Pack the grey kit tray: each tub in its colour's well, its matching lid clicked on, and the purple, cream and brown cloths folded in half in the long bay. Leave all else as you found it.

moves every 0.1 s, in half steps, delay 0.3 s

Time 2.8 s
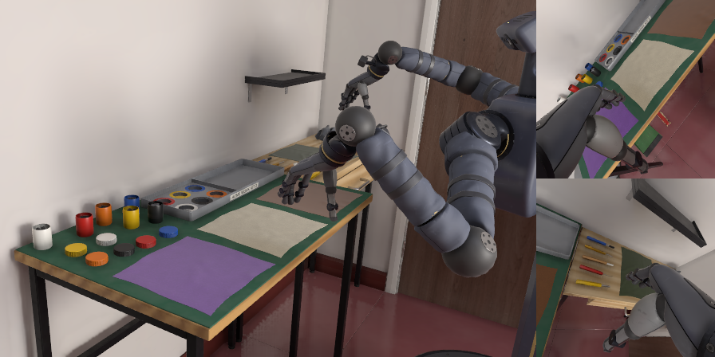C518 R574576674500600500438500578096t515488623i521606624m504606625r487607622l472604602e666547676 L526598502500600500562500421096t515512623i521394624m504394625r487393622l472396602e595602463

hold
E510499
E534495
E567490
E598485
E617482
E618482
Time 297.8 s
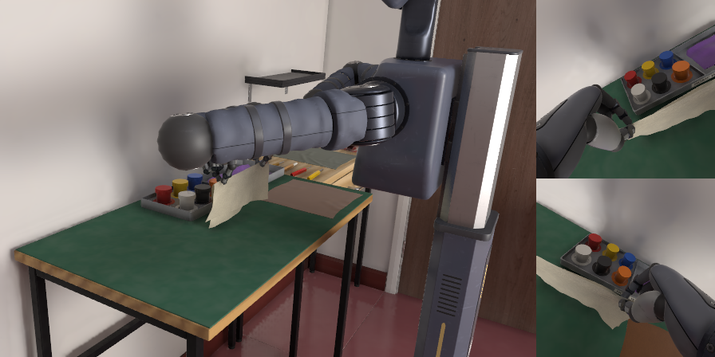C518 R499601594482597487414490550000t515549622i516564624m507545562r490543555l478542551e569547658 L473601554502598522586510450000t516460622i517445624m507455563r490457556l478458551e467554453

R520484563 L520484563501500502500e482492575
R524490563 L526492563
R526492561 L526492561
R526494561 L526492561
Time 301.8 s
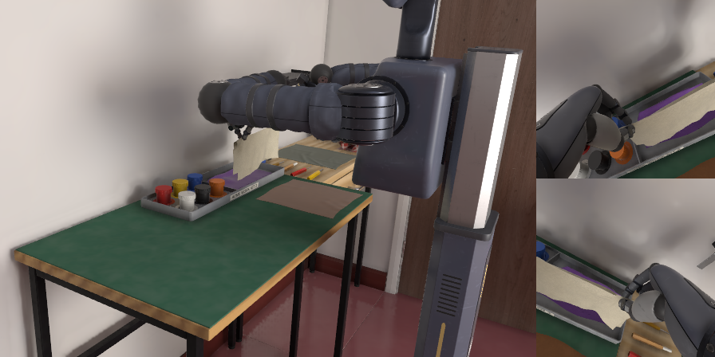C518 R509591666480597488414488550000t515549622i516564625m507545562r490543555l478542551e620543661 L483591626500597523586512450000t516460622i517445624m507455563r490457556l478458551e474550527

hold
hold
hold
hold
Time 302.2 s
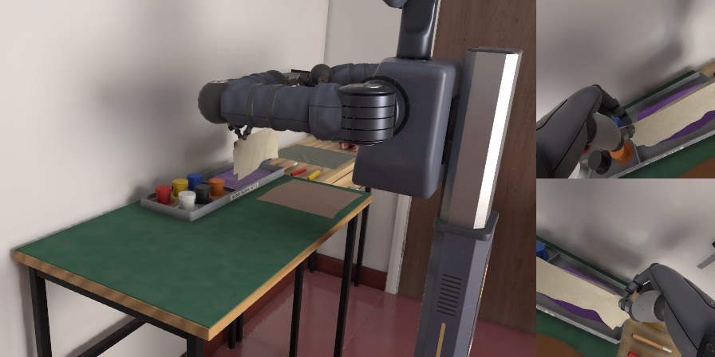C518 R509591666480597488414488550000t515549622i516564625m507545562r490543555l478542551e620543661 L483591626500597523586512450000t516460622i517445624m507455563r490457556l478458551e474550527

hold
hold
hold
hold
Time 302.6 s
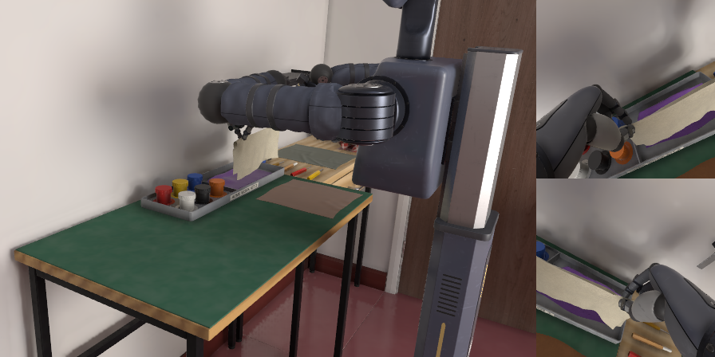C518 R509591666480597488414488550000t515549622i516564625m507545562r490543555l478542551e620543661 L483591626500597523586512450000t516460622i517445624m507455563r490457556l478458551e474550527

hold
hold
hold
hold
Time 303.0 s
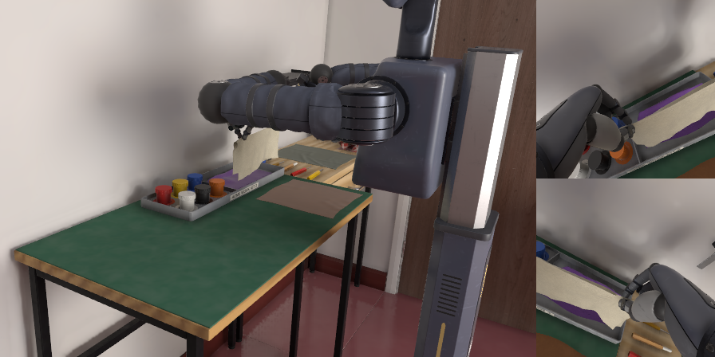C518 R509591666480597488414488550000t515549622i516564625m507545562r490543555l478542551e620543661 L483591626500597523586512450000t516460622i517445624m507455563r490457556l478458551e474550527

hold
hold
Li504522490
hold
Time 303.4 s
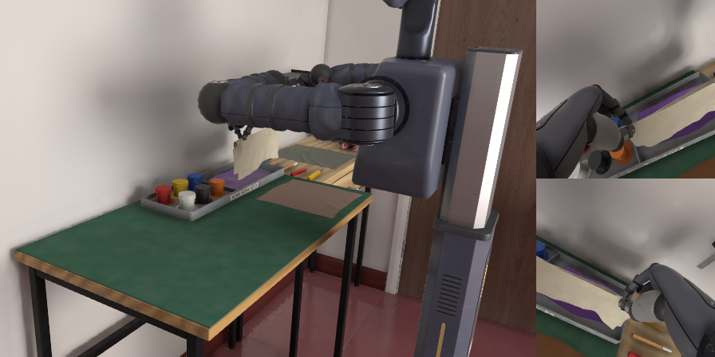C518 R509591666480597488414488550000t515549622i516564625m507545562r490543555l478542551e620543661 L483591626500597523586512450000t516460622i517445624m507455563r490457556l478458551e474550527

hold
Lt502477490i504522489
hold
hold
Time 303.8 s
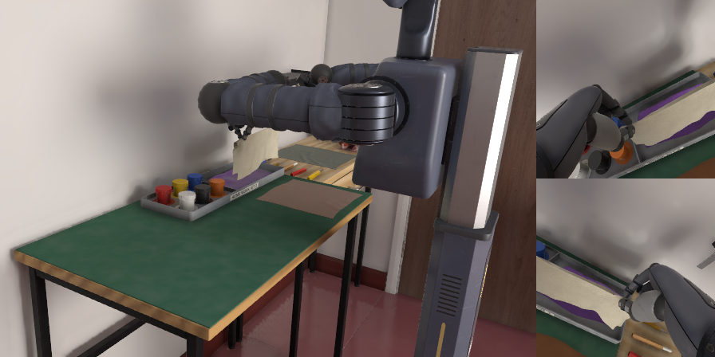C518 R509591666480597488414488550000t515549622i516564625m507545562r490543555l478542551e620543661 L483591626500597523586512450000t516460623i516446624m507455563r490457556l478458551e474550527

Lt502476490i504523489
Lt502476489
hold
Li505524488
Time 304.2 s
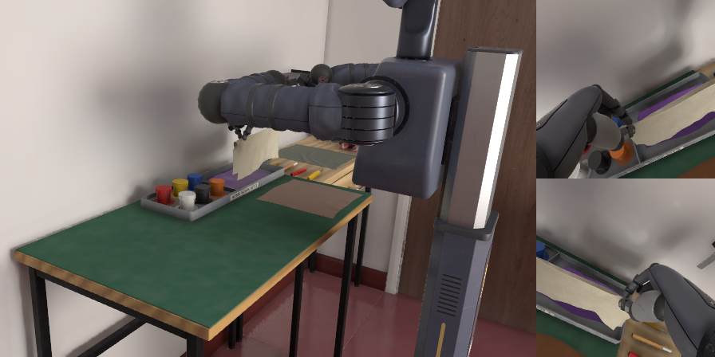C518 R509591666480597488414488550000t515549622i516564625m507545562r490543555l478542551e620543661 L483591626500597523586512450000t517460623i517446624m507455563r490457556l478458551e474550527

hold
hold
hold
hold
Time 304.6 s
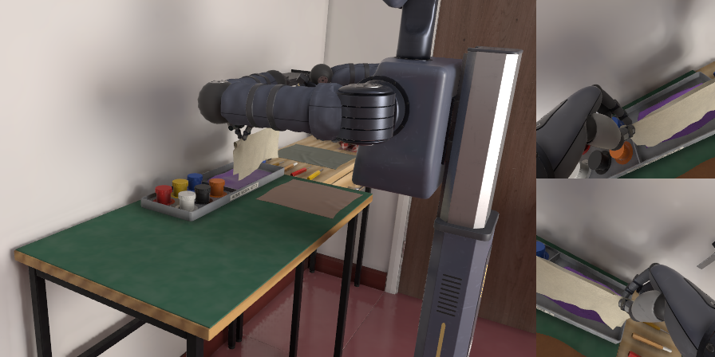C518 R509591666480597488414488550000t515549622i516564625m507545562r490543555l478542551e620543661 L483591626500597523586512450000t516460623i516446624m507455563r490457556l478458551e474550527

hold
hold
hold
hold
hold
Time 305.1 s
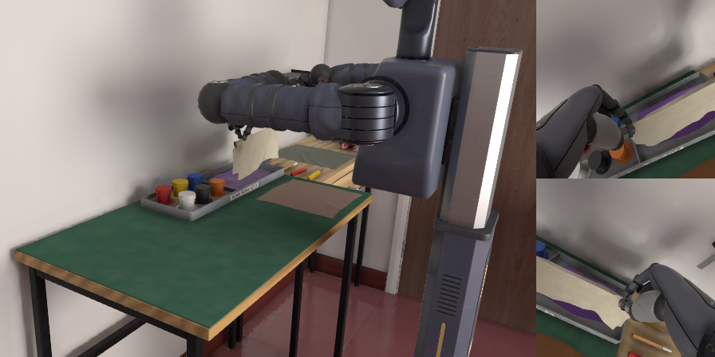C518 R509591666480597488414488550000t515549622i516564625m507545562r490543555l478542551e620543661 L483591626500597523586512450000t516460623i516446624m507455563r490457556l478458551e474550527

hold
hold
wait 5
R500502500 L499504498
R500508500 L499508498
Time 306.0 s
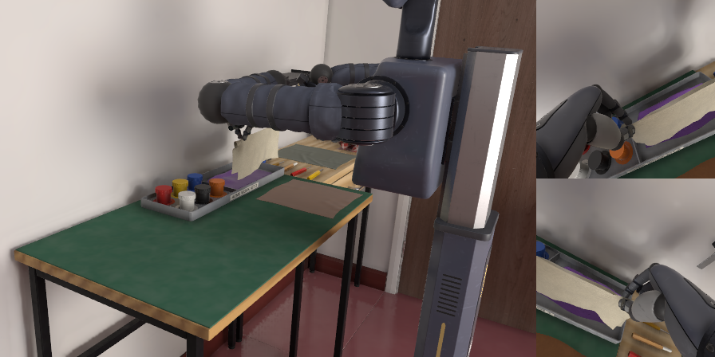C518 R509591666480597488414488550000t515549622i516564625m507545562r490543555l478542551e620543661 L483591626500597523586512450000t516460623i516446624m507455563r490457556l478458551e474550527

R499514498 L500512500499500498500
R499516498499500498500 L500518500
R497520499 L501524497499500498500e500506500
R498524501499500498500 L501526497499500498500
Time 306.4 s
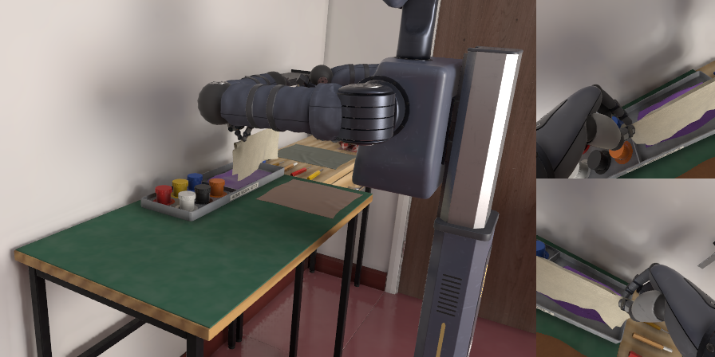C518 R509592666480597488414488550000t515549622i516564625m507545562r490543555l478542551e620543661 L483592626500597523586512450000t516460623i516446624m507455563r490457556l478458551e474550527

R500526500 L498526501499500498500
R498524501 L497526503
R496522506 L493522509
R495520513 L489516515
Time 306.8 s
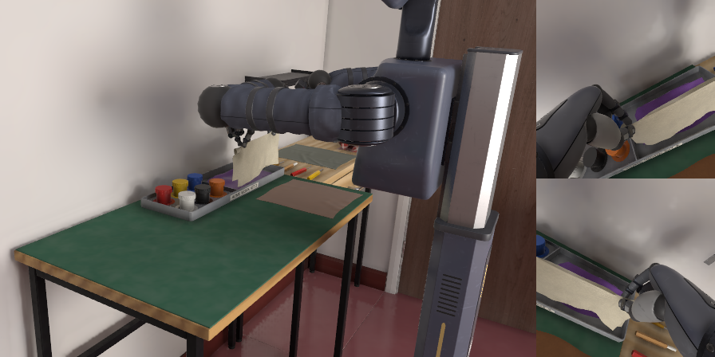C518 R508597666481597488414489550000t515549622i516564625m507545562r490543555l478542551e619544661 L483598626501597522586511450000t516460623i516446624m507455563r490457556l478458551e474552526

R494516516e489496505 L489512515
R493510514 L491508515
R495506509 L493506509
R498506505 L494506507
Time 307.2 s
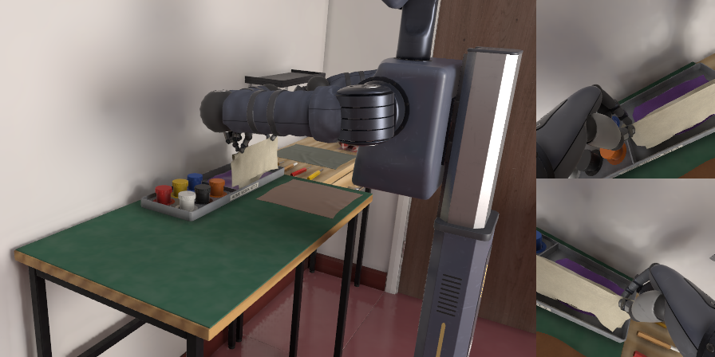C518 R507602668481597488414490550000t515549622i516564625m507545562r490543555l478542551e618545661 L481602628501598522586510450000t516460623i516446624m507455563r490457556l478458551e475555528

hold
hold
hold
hold
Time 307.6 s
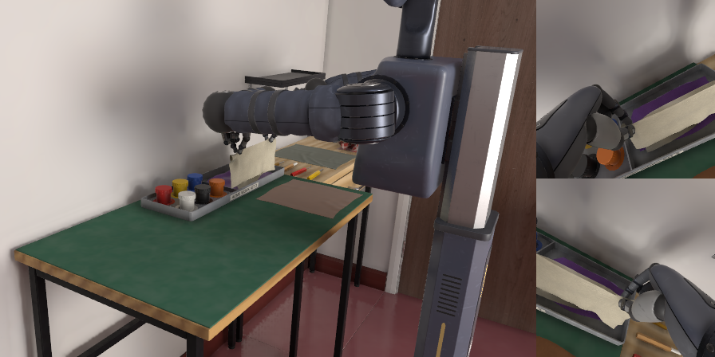C518 R506603670481597488414490550000t515549622i516564625m507545562r490543555l478542551e616544662 L479604630501598522586510450000t516460623i516446624m507455563r490457556l478458551e476555529

R500500500
hold
hold
hold
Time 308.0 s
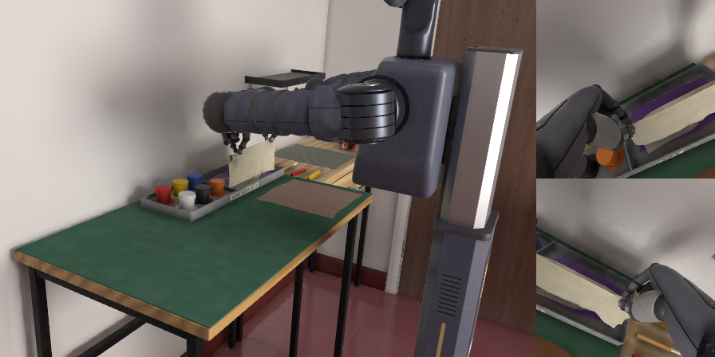C518 R506603670481597488414490550000t515549622i516564625m507545562r490543555l478542551e616544662 L479604630501597522586510450000t516460623i516446624m507455563r490457556l478458551e476556529

hold
hold
hold
hold
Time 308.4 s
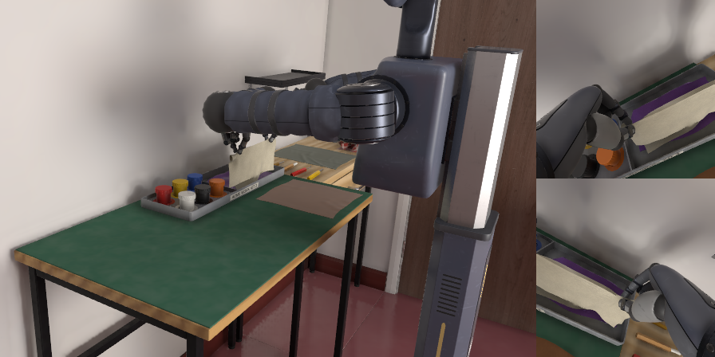C518 R506604670481597488414490550000t515549622i516564625m507545562r490543555l478542551e616544662 L479604630501597522586510450000t516460623i516446624m507455563r490457556l478458551e476556529

R504500498 L504500500
R506502500 L510502498
R512506502 L516504498
R517510504 L519506499
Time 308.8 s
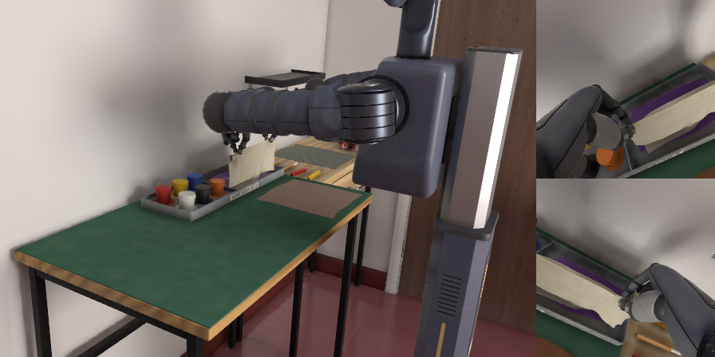C518 R506604670481597488414490550000t515549622i516564625m507545562r490543555l478542551e616544662 L479604630501597522586510450000t516460623i516446624m507455563r490457556l478458551e476556529

R516514506 L520512502
R509518511 L518518506
R495520515 L502520510
R485518515 L486520514
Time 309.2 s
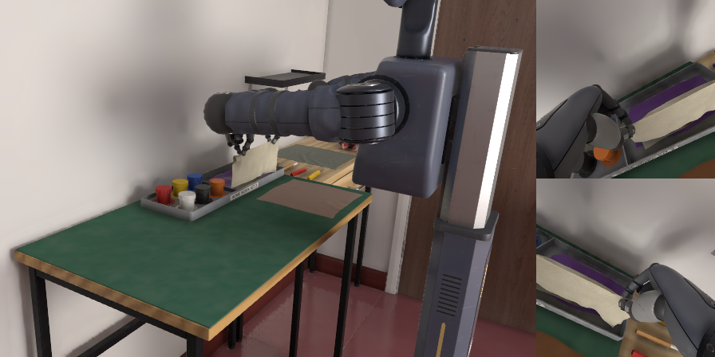C518 R509605671481597488414490550000t515549622i516564625m507545562r490543555l478542551e618545661 L483605630501597522586510450000t516460623i516446624m507455563r490457556l478458551e477556530

R480514515 L479518517
R480512515 L478514516
R481510512 L482510514
R485508511 L485510511
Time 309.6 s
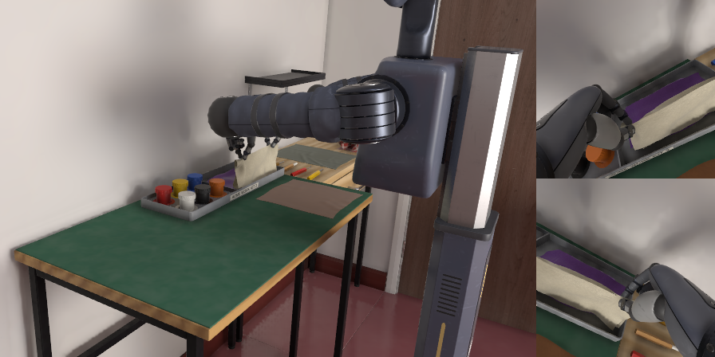C518 R508609674481597488414490550000t515549622i516564625m507545562r490543555l478542551e616546662 L483609633501598522586510450000t516460623i516446624m507455563r490457556l478458551e479559532

R490506506 L489508509
R493504505 L492504506
hold
R498500501
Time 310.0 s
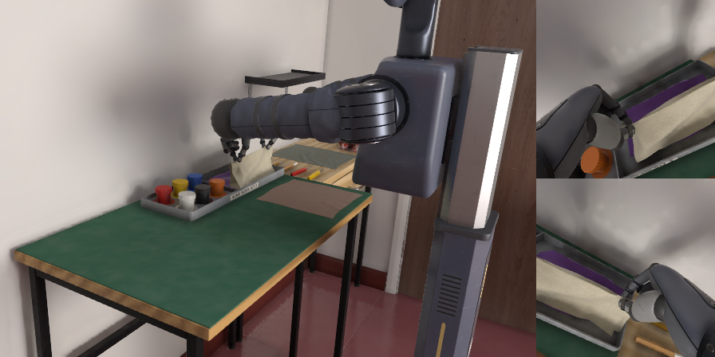C518 R504612677481597488414490550000t515549622i516564625m507545562r490543555l478542551e611546662 L479612636502598522586510450000t516460623i516446624m507455563r490457556l478458551e480560534

hold
hold
hold
hold
hold
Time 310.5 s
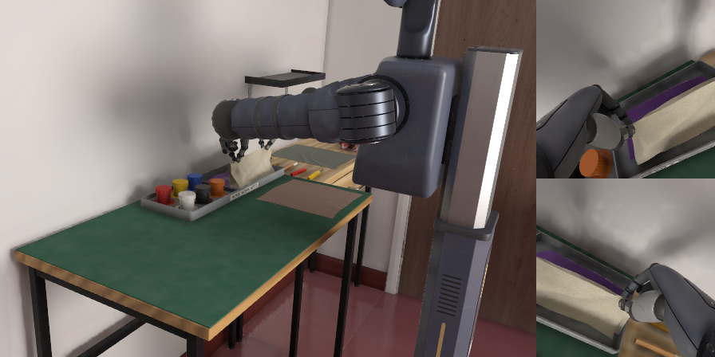C518 R503612677481597488414490550000t515549622i516564625m507545562r490543555l478542551e611547663 L478612636501597522586510450000t516460623i516446624m507455563r490457556l478458551e481560534

hold
hold
hold
hold
hold
hold
hold
hold
hold
L500500500
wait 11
R502498499 L501496497
R503496497 L505494496e496490500
R505494496e503494501 L508490494
R507494495 L512488493
R510492494 L516484491
R512494493499500498500 L518482490
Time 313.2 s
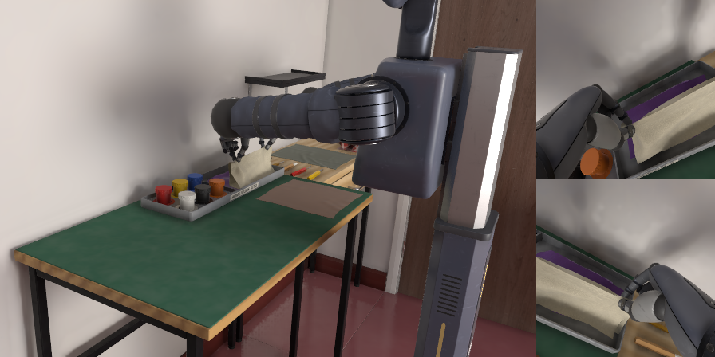C518 R504612677481597488414489550000t515549622i516564625m507545562r490543555l478542551e611547662 L479611636501597522586510450000t516460623i516446624m507455563r490457556l478458551e480560534

R513492495 L520482491
R512492493 L520484490
R508492494 L521486489
R505494496 L519490488
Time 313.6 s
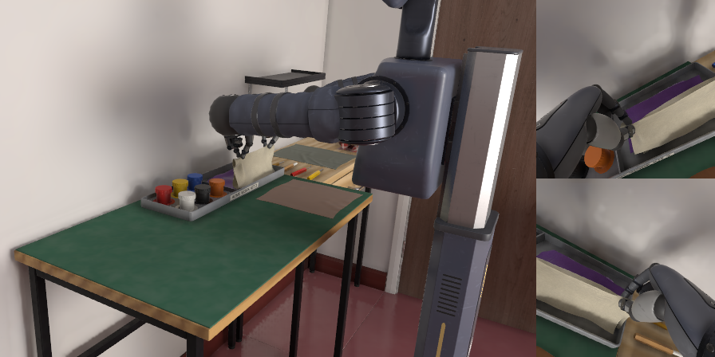C518 R506610676482597488414490550000t515549622i516564625m507545562r490543555l478542551e613545662 L482608634501597522586510450000t516460623i516446624m507455563r490457556l478458551e479558533

R498498501 L505498496
R492502506 L489504505
R488506507 L480508510
R486506508 L477508512
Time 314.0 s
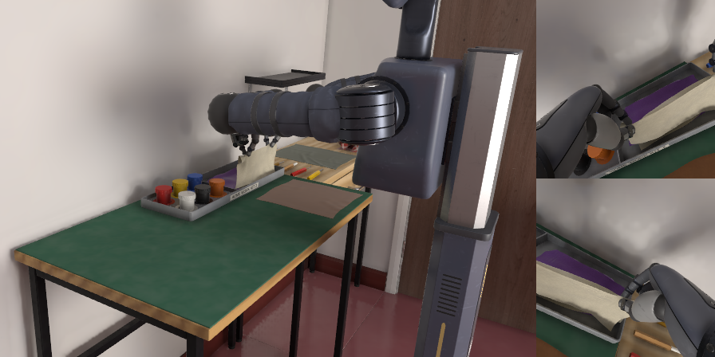C518 R507609675482597488414490550000t515549622i516564625m507545562r490543555l478542551e615545662 L486605632501597522586510450000t516460623i516446624m507455563r490457556l478458551e479557532

R485504506 L477508512
R487504505 L477508512
R490506506 L479510511
R490508506 L480512510e504500505
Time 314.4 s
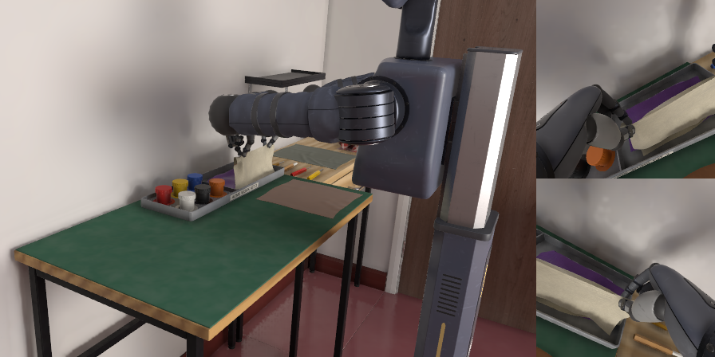C518 R505610676482597487414490550000t515549622i516564625m507545562r490543555l478542551e613545662 L482607634501598522586510450000t516460623i516446624m507455563r490457556l478458551e479558533

R492508506 L482512510e504500505
R493506503 L484510509e504502505
R494504502 L490508506
R496502502 L493504503
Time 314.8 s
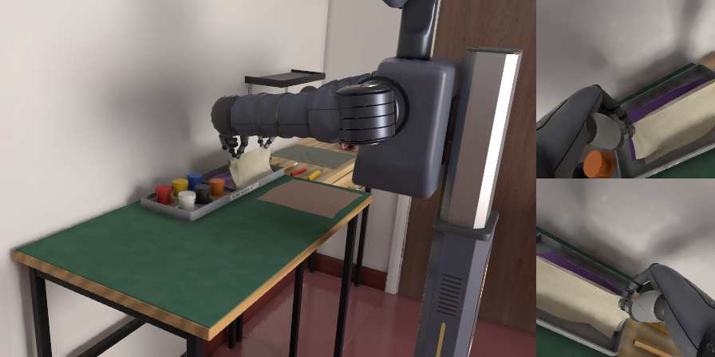C518 R502611678482597487414490550000t515549622i516564625m507545562r490543555l478542551e610546663 L477609637501598522586510450000t516460623i516446624m507455563r490457556l478458551e480558534

R498500501 L496502502
hold
hold
hold
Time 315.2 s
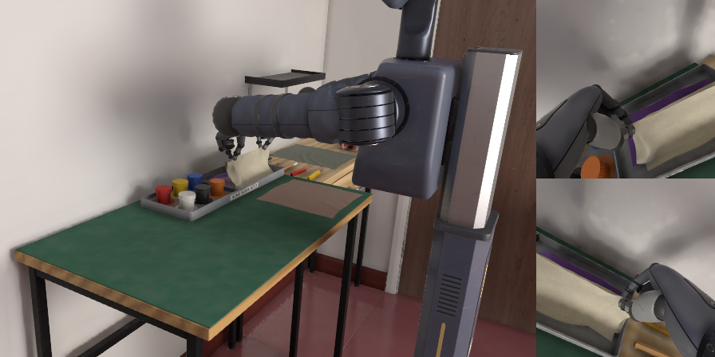C518 R501612678482598487414490550000t515549622i516564625m507545562r490543555l478542551e608546663 L475611638501598522586510450000t516460623i516446624m507455563r490457556l478458551e481559535

R501494497 L503496497
R505488496 L504490494
R508482492 L507484491
R511480489 L509478490
R514474486 L510472487
R515468485 L510470483
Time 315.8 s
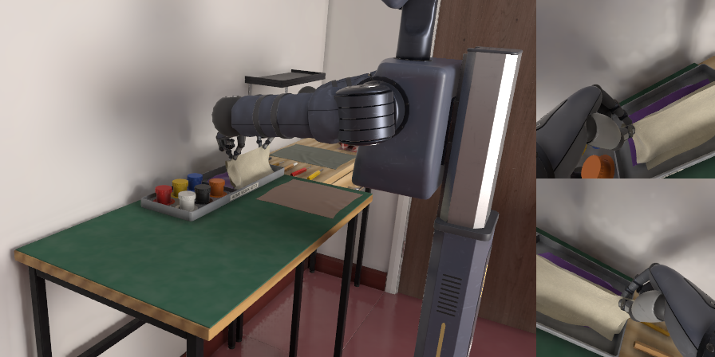C518 R502611678482597487414490550000t515549622i516564625m507545562r490543555l478542551e609546663 L476610637501597522586510450000t516460623i516446624m507455563r490457556l478458551e481559535

R516468480 L509468479
R514470477 L506468478
R513470475 L503472475
R511474476 L497480473e483482481
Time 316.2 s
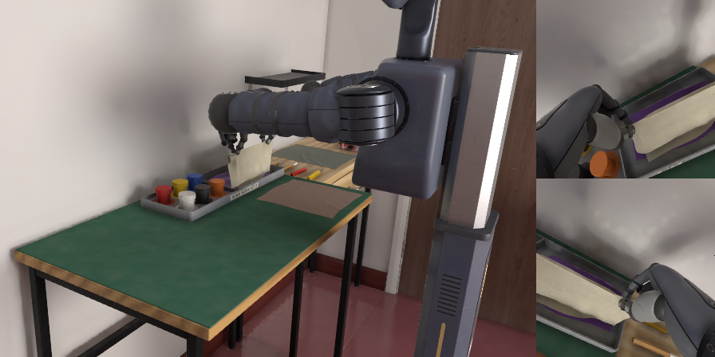C518 R504606675481597488414490550000t515549622i516564625m507545562r490543555l478542551e613545662 L478605635501597522586510450000t516460623i516446624m507455563r490457556l478458551e478556532

R504486474t501509497i501489497e508496499 L491500480
R498500475t501512495i502486496e498496501 L485516491
R494514485t501514493i502484494e492496501 L481522501
R492524497t501512494i502485495 L482518508
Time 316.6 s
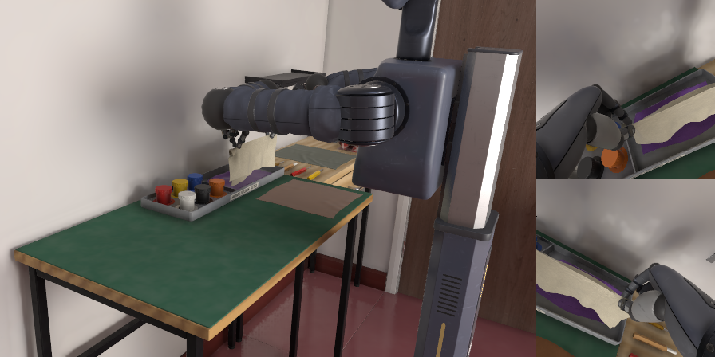C518 R507599669481597488414490550000t516549622i516564625m507545562r490543555l478542551e617544661 L478599629501597523586511450000t516460623i516446624m507455563r490457556l478458551e474553528

R492518506t501507497i501490497 L487512510
R493512505 L490508506
R496506502
hold
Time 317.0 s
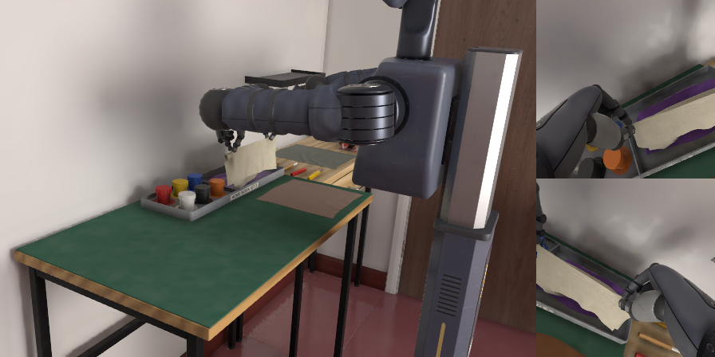C518 R506602667482598488414490550000t515549622i515564625m507545562r490543555l478542551e616544662 L475602629501597522586510450000t516460623i516446624m507455563r490457556l478458551e475554527

hold
hold
hold
hold
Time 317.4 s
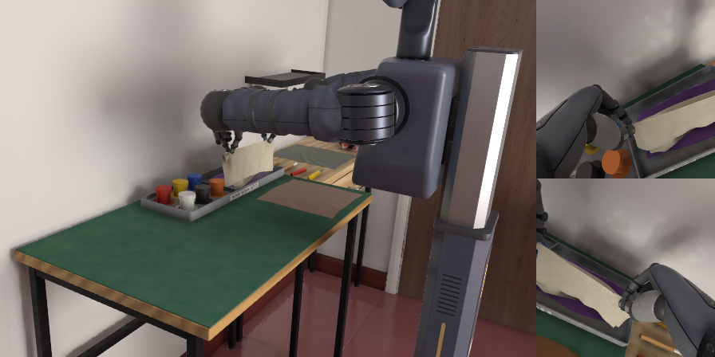C518 R505603667482598487414490550000t515549623i515564625m507545562r490543555l478542551e614544662 L474603630501598522586510450000t516460623i516446624m507455563r490457556l478458551e475555528

hold
hold
hold
hold
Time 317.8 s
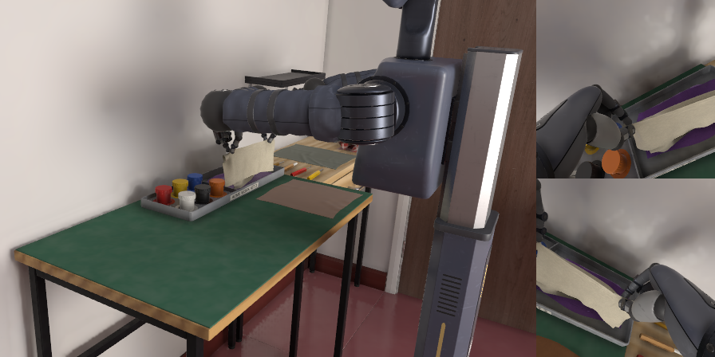C518 R505603667482598487414490550000t515549623i515564625m507545562r490543555l478542551e614544662 L474603630501597522586510450000t516460623i516446624m507455563r490457556l478458551e475555528

hold
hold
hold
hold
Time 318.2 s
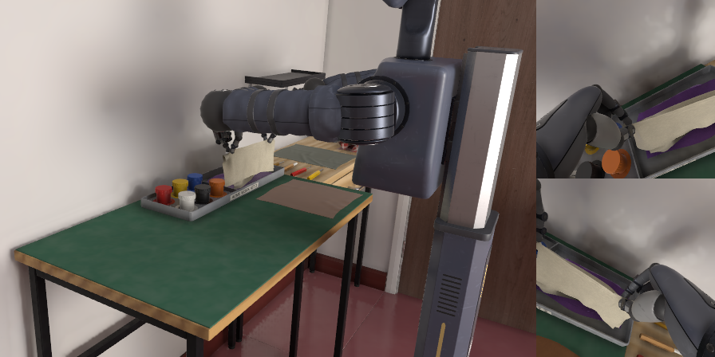C518 R505603667482598487414490550000t515549623i515564625m507545562r490543555l478542551e614544662 L474603630501597522586510450000t516460623i516446624m507455563r490457556l478458551e475555528

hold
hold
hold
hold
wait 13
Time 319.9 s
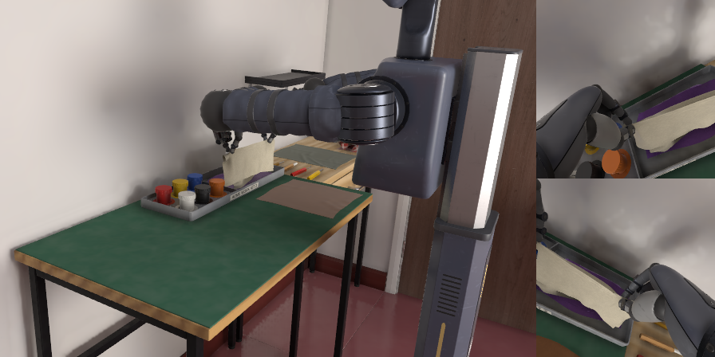C518 R505603667482598487414490550000t515549623i515564625m507545562r490543555l478542551e614544662 L474603630501597522586510450000t516460623i516446624m507455563r490457556l478458551e475555528

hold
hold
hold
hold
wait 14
